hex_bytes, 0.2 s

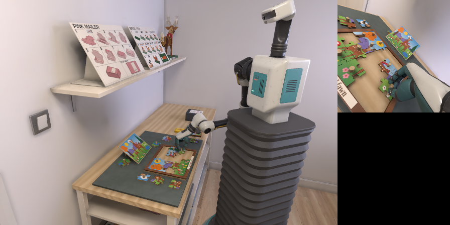R 90 697 1181, -2 100 2, -100 -2 2, 6, tips 14 34 125, 24 56 127, 6 54 126, -10 41 59, -22 40 53. Base. Camera 742, 0 36 93, 100 -1 0

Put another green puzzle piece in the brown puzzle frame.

800800800800800800C9E7FE7948018028737FE800885802802807812800800800800800800
